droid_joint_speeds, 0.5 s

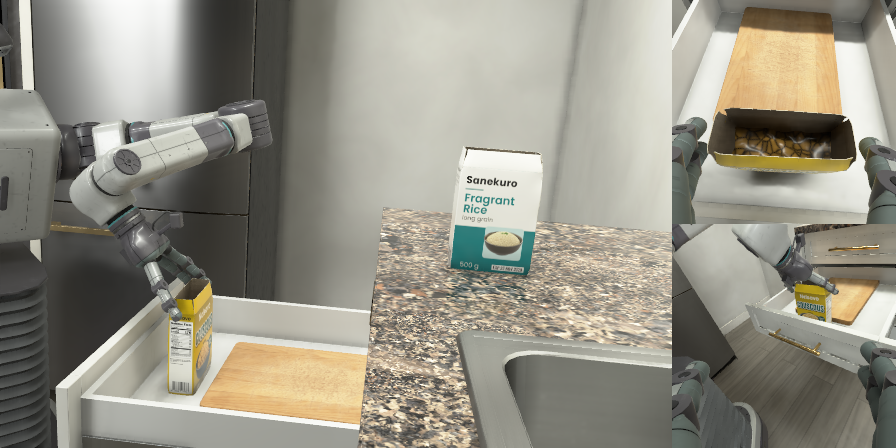R joints 41 39 -7 125 -77 80 -124, 489 -88 251, 1 92 -40, 98 -7 -16, 126, tips 0 -75 146, 12 74 147, -12 74 147. L joints -43 129 70 124 -117 99 26, 590 269 157, 45 47 -75, 73 -69 0, 126, tips 0 75 145, 12 -74 147, -12 -74 147. Torso joints 52. Camera 1521 -203 546, -74 63 -23, 64 77 7

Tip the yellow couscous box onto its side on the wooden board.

[0.00, 0.00, 0.00, 0.00, 0.00, 0.00, 0.00, 0.00, 0.000, 0.000, 0.000, 0.000, 0.000, 0.000, 0.000, 0.000, 0.000, -0.03, 0.02, -0.06, -0.02, -0.06, -0.03, 0.02, 0.00, 0.000, 0.000, 0.000, 0.000, 0.000, 0.000, 0.000, 0.000, 0.000, 0.000]
